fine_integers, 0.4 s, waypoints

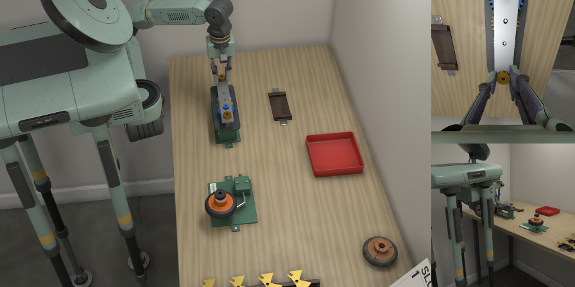R 517 131 130, 0 0 -100, -99 17 0, 24. Base. Camera 122 -1267 1337, 17 67 -72, 96 -29 -4
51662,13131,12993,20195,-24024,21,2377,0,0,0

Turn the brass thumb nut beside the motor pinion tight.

51636,13124,12986,7546,-30505,19,1421,5,11,0
